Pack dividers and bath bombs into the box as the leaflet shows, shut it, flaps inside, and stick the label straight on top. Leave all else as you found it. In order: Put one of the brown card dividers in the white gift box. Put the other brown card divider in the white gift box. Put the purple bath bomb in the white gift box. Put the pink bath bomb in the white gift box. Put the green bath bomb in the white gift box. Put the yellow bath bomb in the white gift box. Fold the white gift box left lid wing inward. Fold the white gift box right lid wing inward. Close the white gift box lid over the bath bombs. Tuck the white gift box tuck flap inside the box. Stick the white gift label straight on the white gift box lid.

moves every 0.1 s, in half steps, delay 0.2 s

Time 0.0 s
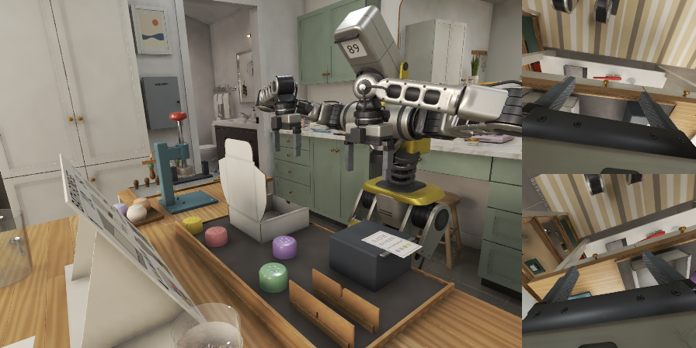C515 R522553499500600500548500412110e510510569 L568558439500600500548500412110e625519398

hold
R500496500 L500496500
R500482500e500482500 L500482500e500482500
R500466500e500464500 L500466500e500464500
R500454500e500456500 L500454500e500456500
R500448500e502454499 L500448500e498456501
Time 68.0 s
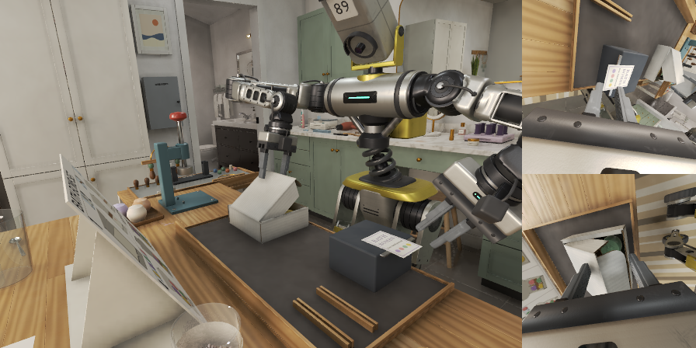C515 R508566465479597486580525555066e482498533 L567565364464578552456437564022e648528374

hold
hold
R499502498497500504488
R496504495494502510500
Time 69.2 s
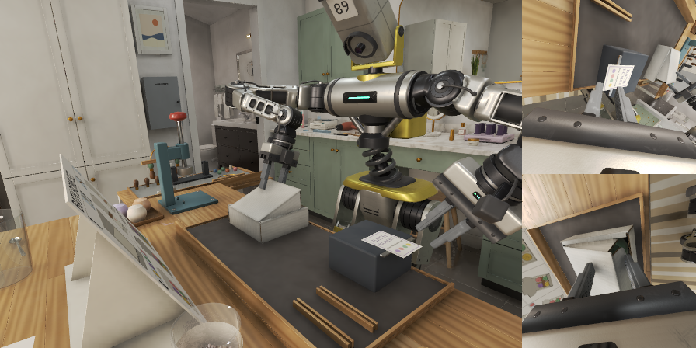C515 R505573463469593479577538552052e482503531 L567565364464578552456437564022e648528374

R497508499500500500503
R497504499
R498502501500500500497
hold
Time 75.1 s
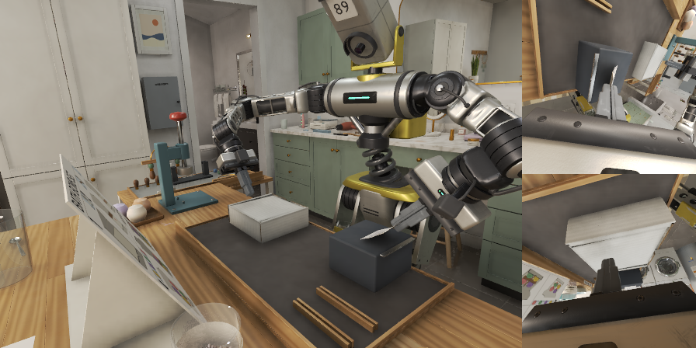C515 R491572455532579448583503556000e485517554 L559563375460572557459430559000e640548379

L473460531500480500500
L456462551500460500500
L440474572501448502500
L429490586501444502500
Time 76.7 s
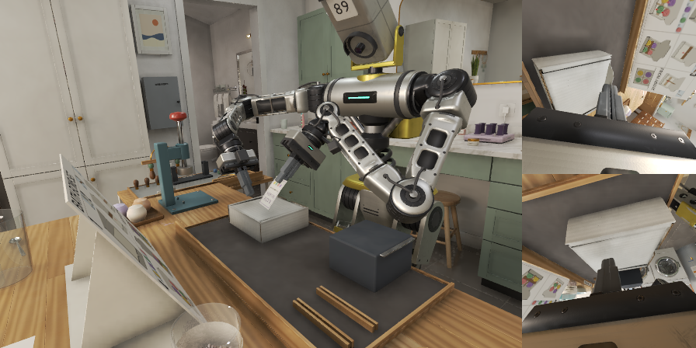C515 R491572455532579448583503556000e485516553 L509560438437571469435430471000e580566407

L483506528500486500500e489504554
Le498500514
hold
hold
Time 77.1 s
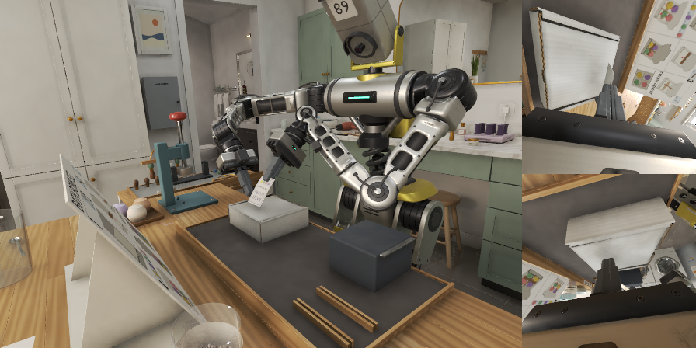C515 R491572455532579448583503556000e485516553 L503562448442571459441429461000e573569430

hold
hold
L499502498
hold
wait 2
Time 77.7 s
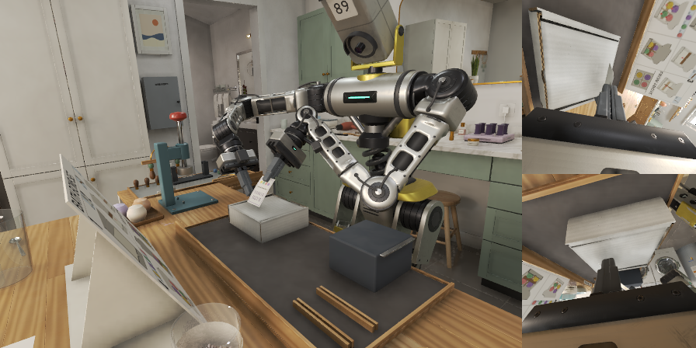C515 R491572455532579448583503556000e485515553 L503562448442571460441429461000e573569430

L502514499
L504526500503502501500
L505530502
L505528506
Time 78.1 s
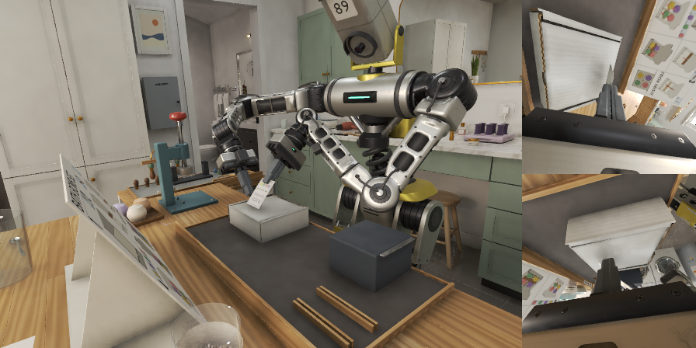C515 R491572455532579448583503556000e485515553 L503564448442571460441429461000e574569430

L507526505
R501500497 L510526506
R510500484 L511524508
R520502468502500499500 L510524506
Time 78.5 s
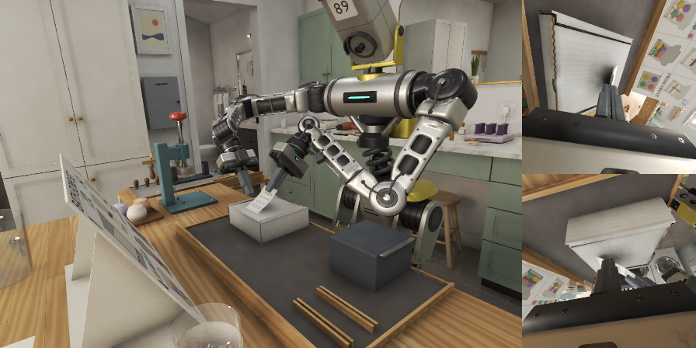C515 R491572455532579448583503556000e485515553 L504570449441571461441429461000e578572429

R527504460 L509526505
R526506458 L506524504
R523516464 L504514503
R518526473 L504504503
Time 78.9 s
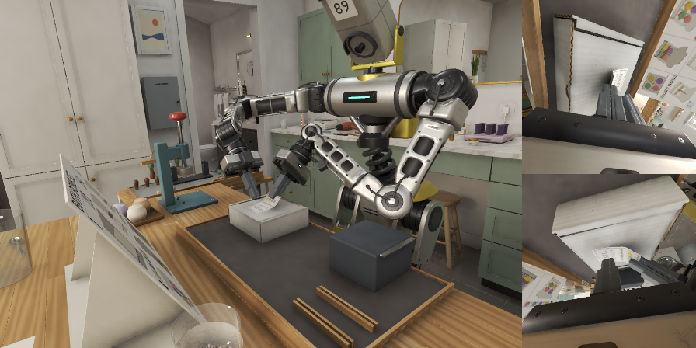C515 R496573448533579448583503556000e483516548 L506576450441571461441429461000e582574429

R510526484
R503520496
R500512500
hold
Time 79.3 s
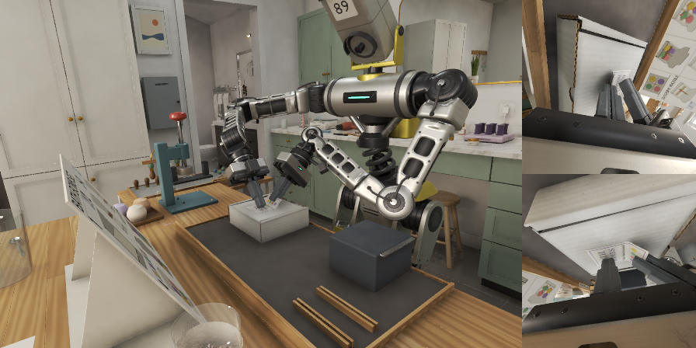C515 R499578443533579448583502556000e482518542 L506577450441571461441429461000e583575429

hold
Le488492486
Le472478460
Re499496498 Le462464445
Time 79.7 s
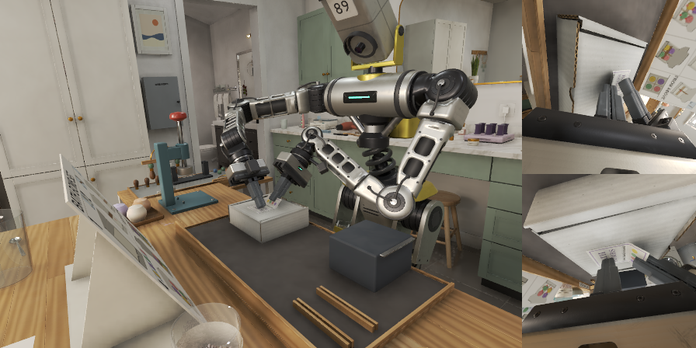C515 R499578443533579448583503556000e482519542 L506577450441570460441429461000e583575429

Le459454444
Le458448447
Le458444451
Le461442457
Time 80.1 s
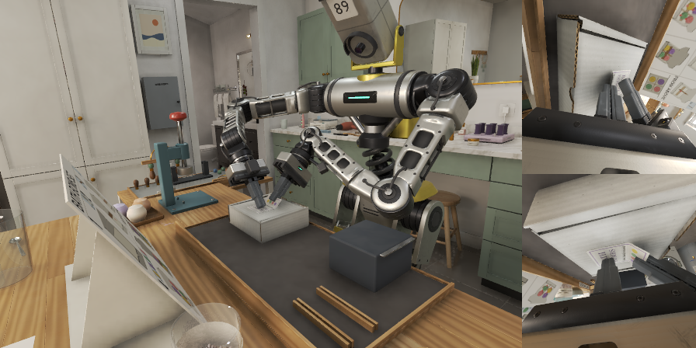C515 R499578443533579448583503556000e482518542 L506577450441571460442429461000e576568418

Le462438463
Le462434467
Le463430474
Le465428479
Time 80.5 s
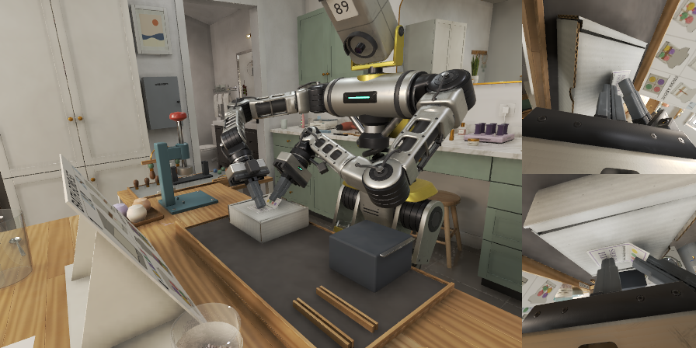C515 R499578443533579448583503556000e482518542 L506577450441571460442429461000e568555408

Le467424483
L501500502e466418490
Le468416498
Le471418505
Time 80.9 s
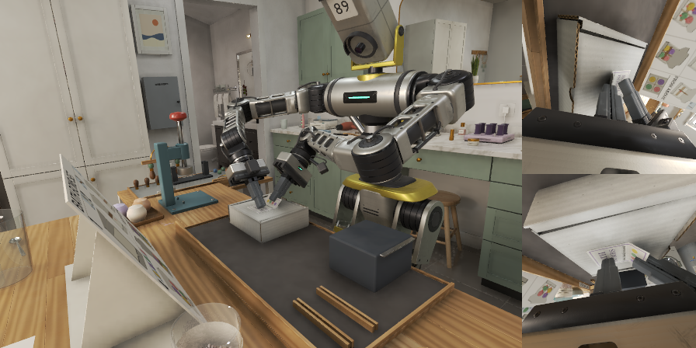C515 R499578443533579448583503556000e482518542 L506577450441570460442429460000e560540403

Le474416511
Le476412519
L501500502499500498512e480422523
L497496499e489448514
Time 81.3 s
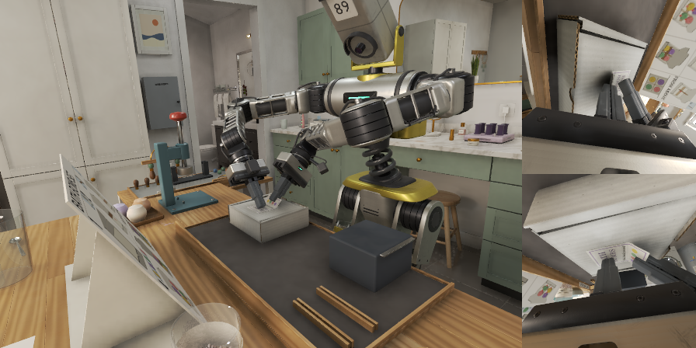C515 R499578443533579448583503556000e482518542 L506577450441570460442429460000e554522403

L501492502e495470509
L517492512e495486509
L536492518504502498500
L553484512508502494500
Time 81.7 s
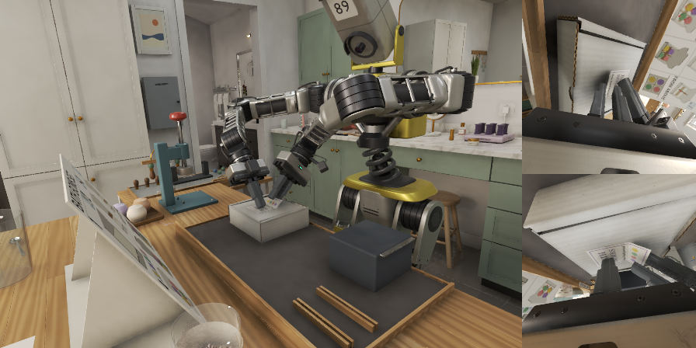C515 R499578443533579448583503556000e482518542 L507576451442571460441429461012e551509407

R501508502 L563472492516502488500
R507504505 L567458458523502480500
R516502510 L565446433530504474500
R523502515502500499500 L563440420535506472500e635476362
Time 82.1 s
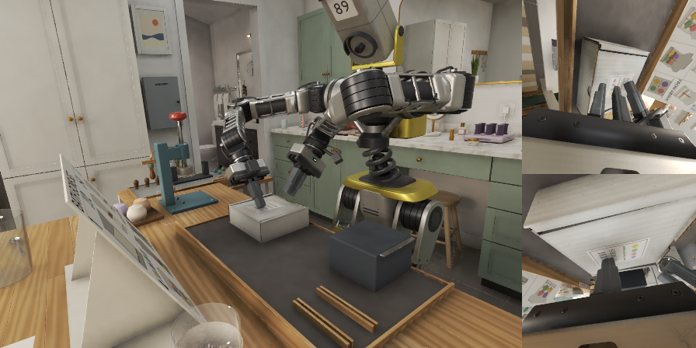C515 R499578443533579447583503556000e482518542 L519571451446578468436437456012e553508403

R523504515 L559438415538506468540
R513506509 L553438414546506462540
R504508505 L544438421550508460540
R501506502 L534444437542508468540
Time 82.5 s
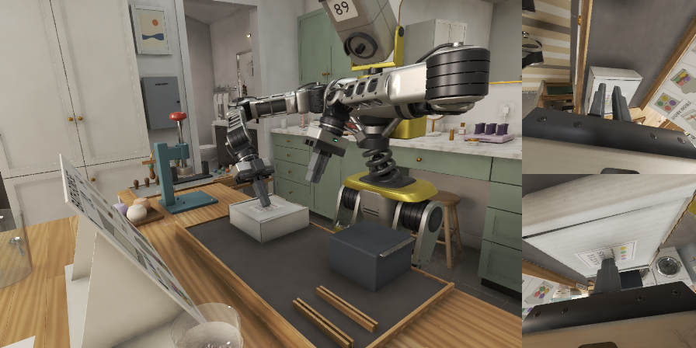C515 R503578445532579448583503556000e483518544 L533558434465593493423467445012e580502376

R501506502502500499520 L523460455530506479540
L511480477515502490529
R501504502
hold
